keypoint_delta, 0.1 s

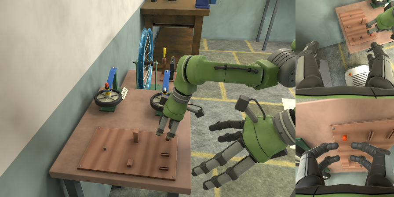R 51 523 573, -29 95 6, -21 0 -98, 26, tips 18 -21 131, 18 21 131, -18 21 130, -18 -20 130. L 138 376 338, -65 70 28, 44 5 90, 126, tips 18 74 147, 18 -74 147, -18 -74 147, -18 74 147. Base. Camera 1333, -1 56 83, 100 1 0

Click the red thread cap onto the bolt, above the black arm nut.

R500508499500500504498500495t500500500i500500500m500500500r500500500 L500500500500500500500500501 B500500500
